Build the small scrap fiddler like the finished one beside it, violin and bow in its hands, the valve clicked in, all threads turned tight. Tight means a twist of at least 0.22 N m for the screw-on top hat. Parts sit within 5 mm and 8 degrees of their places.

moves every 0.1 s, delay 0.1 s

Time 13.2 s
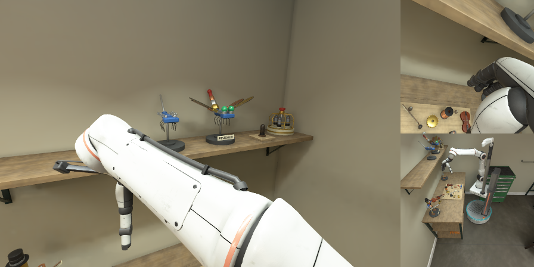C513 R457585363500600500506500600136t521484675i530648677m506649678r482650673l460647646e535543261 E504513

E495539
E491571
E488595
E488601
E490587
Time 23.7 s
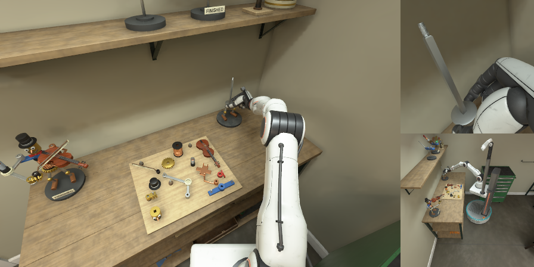C545 R548669488434564541552498586026t521534676i521601678m509562593r486557583l470558575e556587341 E500545

R504499489m500501497r500502498l500501498
hold
hold
Rm500501499r499502499
hold
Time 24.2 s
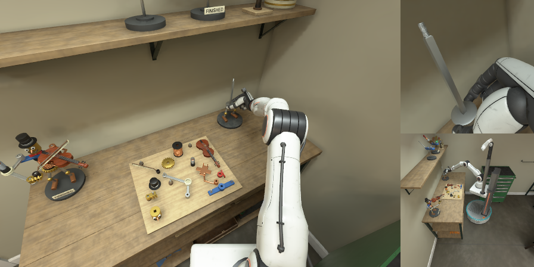C545 R549669486435564540552498586027t521534676i521601678m509563589r486560580l469559572e557585340 E500545

R502499494
R503499491
R504499486
R504499481
R505499477
R505499473
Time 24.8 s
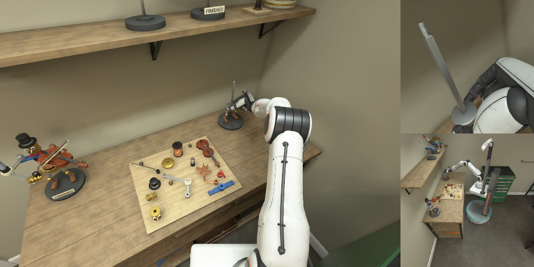C545 R550669482435564541552498585027t521534676i521601678m509564589r485561580l469559572e557581338 E500545

R506499470
R506499468
R506499468
R505499467
R505499467
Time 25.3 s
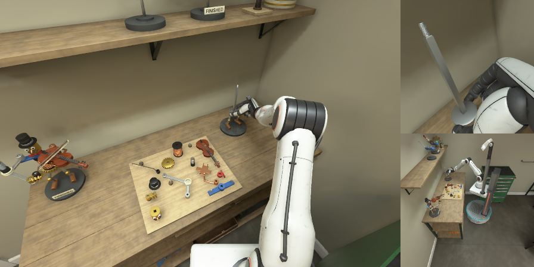C545 R552670468435564541552498585027t521534676i521601678m509564589r485561580l469559572e558570332 E500545

R505499468
R506499468
R505499468
R505499469
R505499470
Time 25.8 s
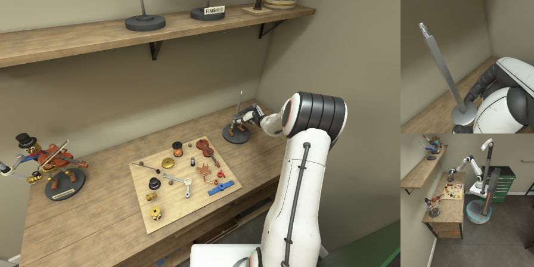C545 R555670452435564541552498585027t521534676i521601678m509564589r485561580l469559572e559562324 E500545

R505499473
R504499476
R504499480
R503499484
R502499488
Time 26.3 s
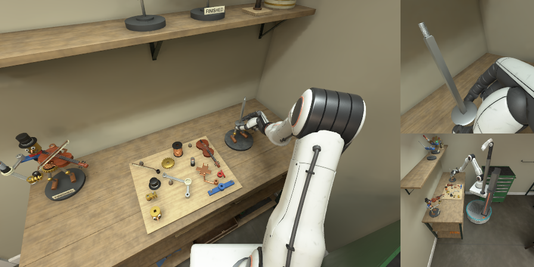C545 R557670440435564541552498585027t521534676i521601678m509564589r485561580l469559572e560556319 E500545

R501499491
hold
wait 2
R500499499500500500500
hold
hold
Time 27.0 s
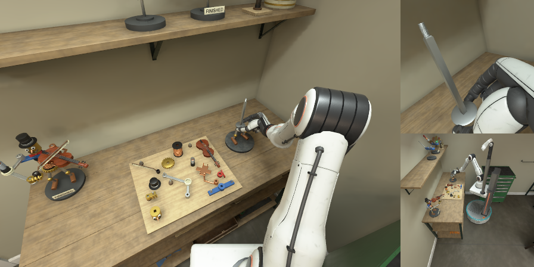C545 R557670438435564540552499586027t521533676i521600678m509564589r485561580l469559572e560556318 E500545

hold
R500499499t505534490i506461487
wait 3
Rt503524494i503472492
Rt501507499i501492499r501500500l499500500
Rt500499500i500501500
Rt500499500
Rt500499500i500502500
Rt500498500i500502500
Rt500494500i500506500m500499503r499499502l501500502
Rt501489500i501511500m500499508r499499505l502496504
Rt501488500i500512500m500500510r499498505l501499506
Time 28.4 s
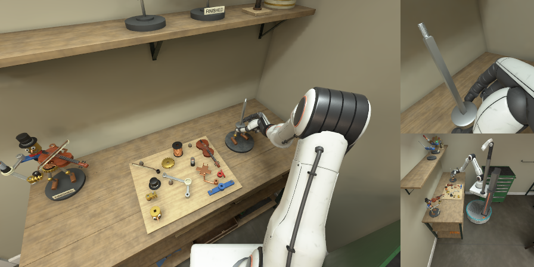C545 R557670438435564540552499586036t521527677i521607678m509563590r486560581l468559573e560556318 E500545

Ri500507500m500500509r500498509l502497505
Rm500500508l501499507
Rt500499500m500499506r500501505
R500496499r500500503l500501504
R500484499499502498500m500500502r500500502l501500502
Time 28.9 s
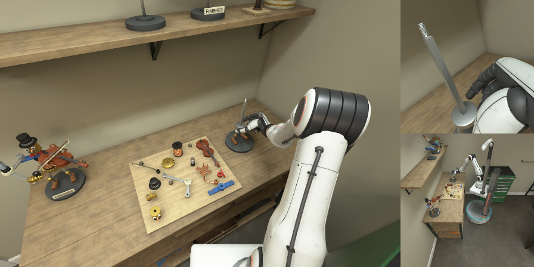C545 R557670438435564540552499586051t521516676i521616678m509562604r486558591l469555583e560556318 E500545

R499469500498504497500m500500501r500499502
R498451503496505495500
R497443505495506494500
R497447504496505494500
R496458502497504495500
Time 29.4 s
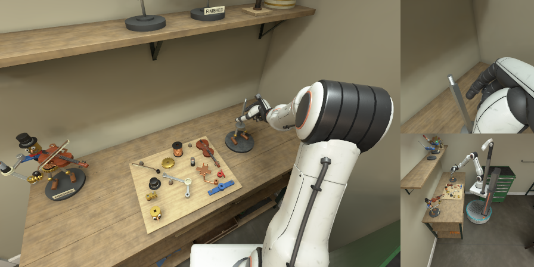C545 R557648440443571542559500581051t521517677i521616678m509562605r486557593l470555584e554546307 E500545

R496466502497504496500
R494470500498503497500
R493473499498502498500
R491477497498502498500
R491479496498502498500
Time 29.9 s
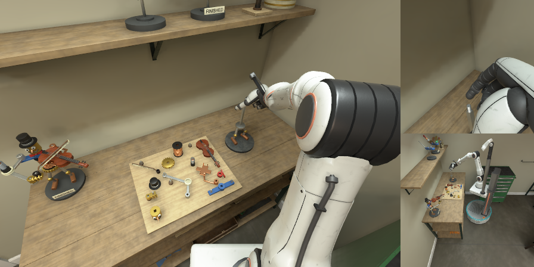C545 R555632440450576542564499577051t521517677i521616678m509562605r486557593l470555584e547539297 E500545

R488481494498502498500
R485483492498502498500
R482485489498502498500
R476487485
R469489482499501499500
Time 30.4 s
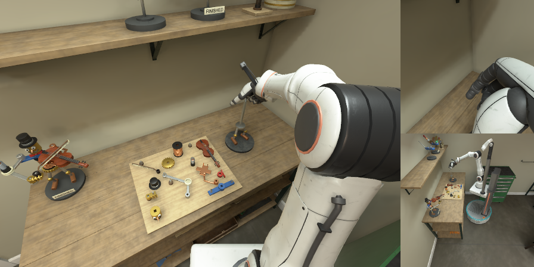C545 R547623436455579542567499574051t521517677i521616678m509562605r486557593l470555584e543536289 E500545

R465493479
R463498478499501500500
R464503478499501500500
R467506481499501499500
R469508482498501499500
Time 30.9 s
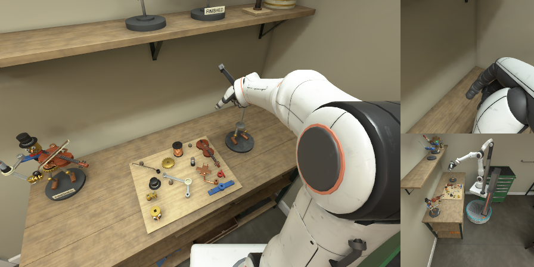C545 R528621425457580542569499573051t521517677i521616678m509562605r486557593l470555584e539533277 E500545

R467511481497502499500
R464516479497503498500
R460520478496504497500
R457527476495505496500
R455533475494506495500
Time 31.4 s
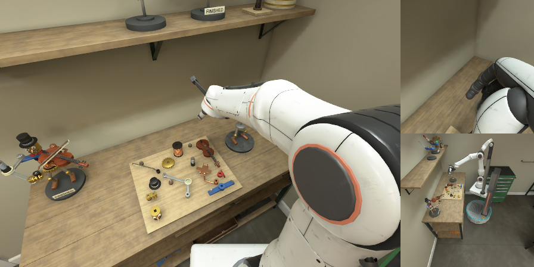C545 R508630415463584540573499568051t521517677i521616678m509562605r486557593l470555584e536533274 E500545

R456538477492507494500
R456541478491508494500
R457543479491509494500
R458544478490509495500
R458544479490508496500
